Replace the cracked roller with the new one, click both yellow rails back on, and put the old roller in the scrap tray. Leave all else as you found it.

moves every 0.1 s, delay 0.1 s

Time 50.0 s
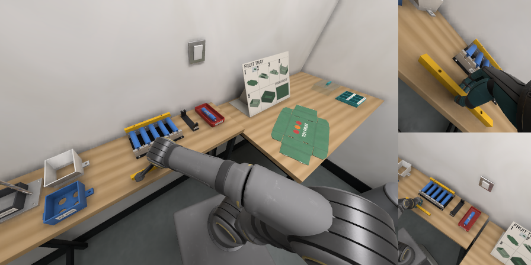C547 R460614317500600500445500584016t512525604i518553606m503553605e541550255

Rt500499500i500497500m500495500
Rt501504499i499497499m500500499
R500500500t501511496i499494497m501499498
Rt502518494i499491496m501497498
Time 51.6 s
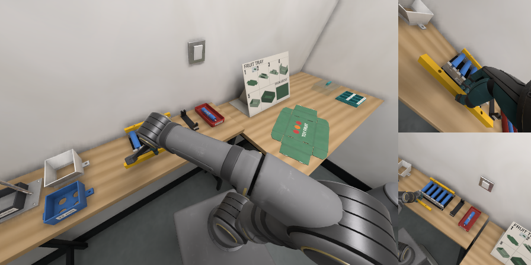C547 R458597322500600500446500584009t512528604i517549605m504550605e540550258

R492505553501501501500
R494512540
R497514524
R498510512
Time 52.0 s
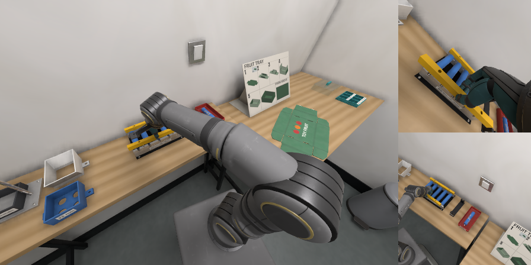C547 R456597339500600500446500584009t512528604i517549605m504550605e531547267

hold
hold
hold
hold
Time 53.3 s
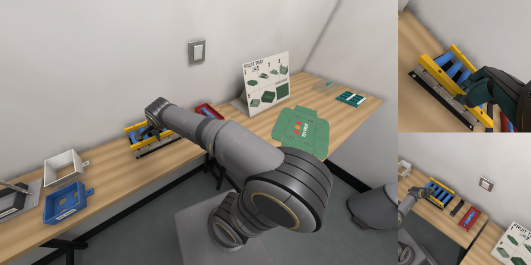C547 R455603342499600501445499583009t512528604i517549605m504550605e529547268

hold
Rt501514495
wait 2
R500504500t502525489i500483492m500492497
R500506500t505537479i499474486m500487494
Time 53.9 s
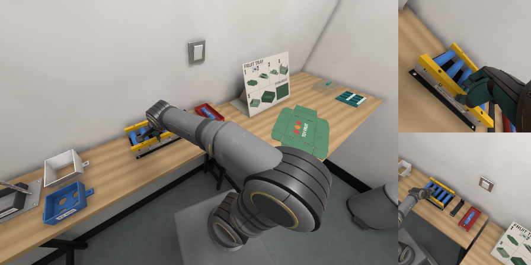C547 R455604342499600501445499583009t512528604i517549605m504550604e529547269

R500509500t506539476i497473485
R500511500t506540475i494475486m501487494
R501513501i497473485
R501515501i498472484m503487493
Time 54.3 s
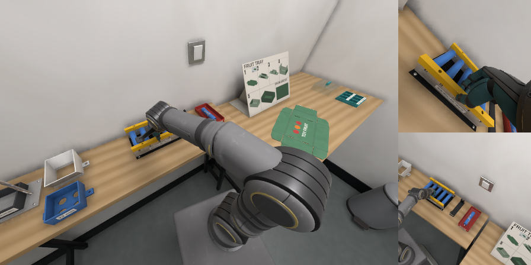C547 R455605342499600501445498584007t512529604i518548605m501549604e529547269

hold
hold
R500514501
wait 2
R500505501
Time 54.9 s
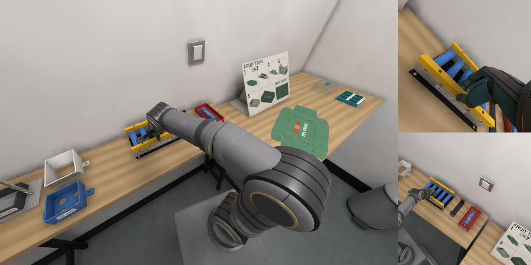C546 R454605342498600502445497584007t511529604i518548605m502549604e529547269

R501498501
R501497501
R501497501
hold
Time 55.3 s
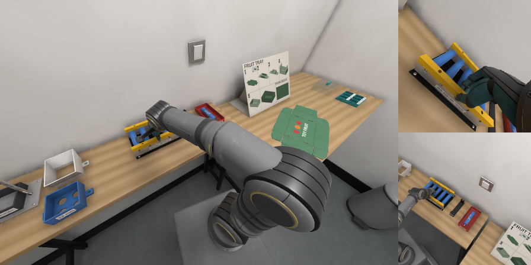C547 R455605342499600501445499584007t512529604i518548605m502549604e529547269

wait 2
Rt503523491i499485494m501493497
Rt500501500i500499500m500499500
Rt500499500i500501500m500501500
Rt500499500i500501500m500502500
Rt500499499i500502499m500502499
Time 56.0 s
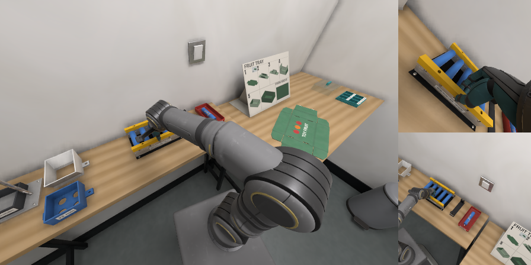C547 R455604342499600501445499584011t512526604i518550606m502550605e529547268

Rt500498499i500502499m500502499
Rt500493499i500509499m500508500
Rt501494500i500508500m501507501
Rt501496501
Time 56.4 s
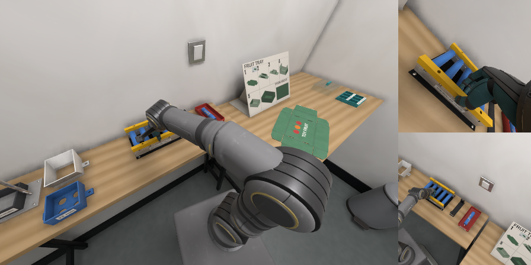C547 R455604342499600501445499584015t512525604i518552605m502552604e529547268

hold
R500494500
R500483500
R503469496
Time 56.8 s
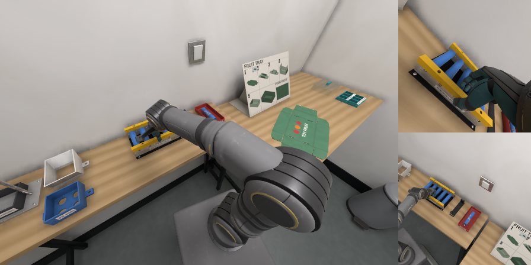C547 R455604342499600501445499584027t513519604i518559605m503559605e529547268

R509457488
R518453476
R526456463
R530464457499500499500
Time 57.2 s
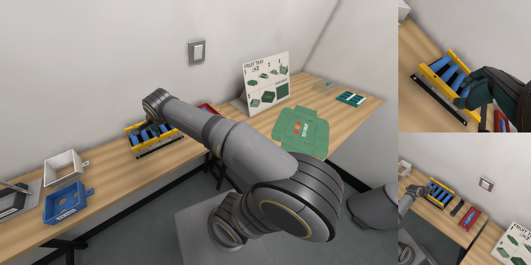C547 R457593339499600501445499584027t513519604i518559605m503559605e533547265

R529472459
R522481469
R513489482e515506492
hold
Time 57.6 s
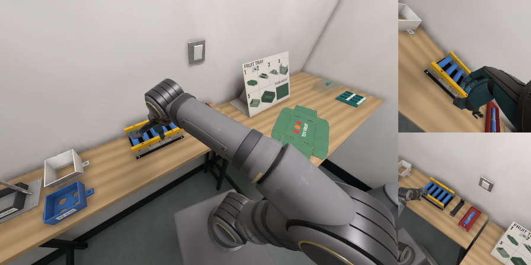C547 R466582326499600501445499583027t513519604i518559605m503559605e542550256

hold
hold
R501500501
hold
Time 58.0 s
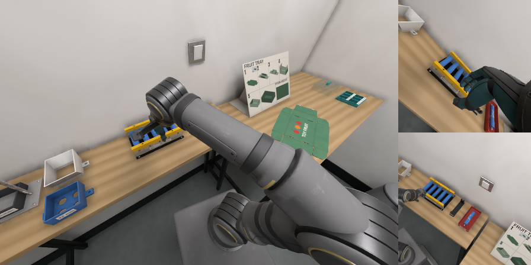C547 R467581324500600500445500584027t513519604i518559605m503559605e544551256

hold
hold
hold
hold
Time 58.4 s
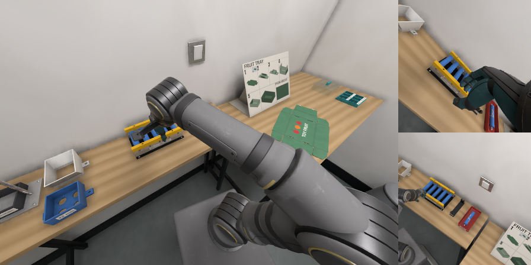C547 R467581324500600500445500584027t513519604i518559605m503559605e544551256

hold
hold
hold
hold
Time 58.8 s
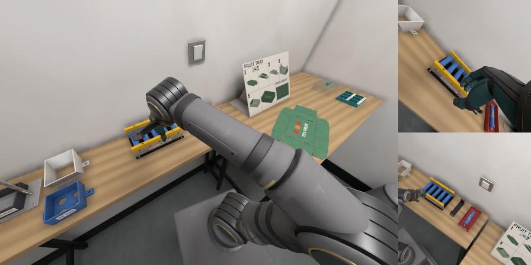C547 R467581324500600500445500584027t513519604i518559605m503559605e544551256

done
